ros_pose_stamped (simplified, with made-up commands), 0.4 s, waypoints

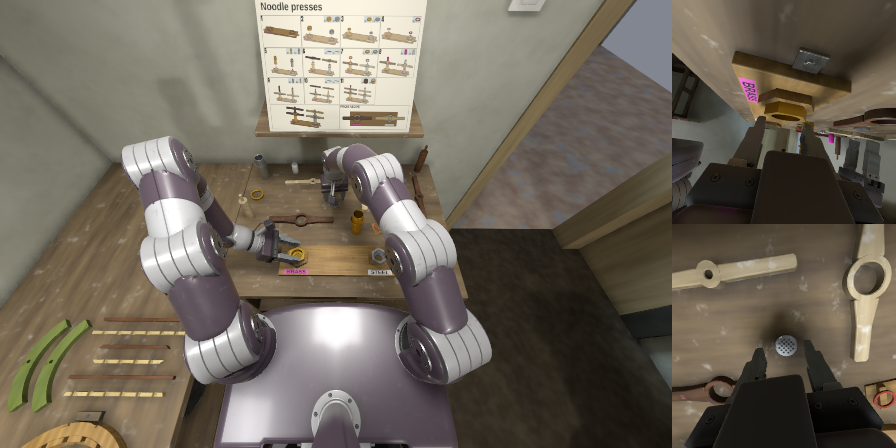R 592 9 50, 16 1 -99, 9 -100 0, 54. L 349 135 59, 6 -79 -62, 100 8 0, 51. Base. Head 0 57. Camera 13 2 747, 54 0 -84, 0 -100 0
right_pose: {position: {x: 0.5919, y: 0.0087, z: 0.0496}, orientation: {x: -0.996, y: -0.045, z: -0.082, w: 0.002}}
right_gripper: {position: 0.0535}
left_pose: {position: {x: 0.3494, y: 0.1347, z: 0.0586}, orientation: {x: 0.610, y: 0.660, z: -0.298, w: 0.322}}
left_gripper: {position: 0.0506}
base: {forward: 0.0000, left: 0.0000, turn_left: 0.000}
head: {pan: 0.001, tilt: 0.994}

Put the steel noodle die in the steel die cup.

right_pose: {position: {x: 0.5964, y: 0.0052, z: 0.0172}, orientation: {x: -0.996, y: -0.045, z: -0.082, w: 0.002}}
base: {forward: -0.0001, left: 0.0000, turn_left: 0.000}
head: {pan: -0.001, tilt: 0.993}
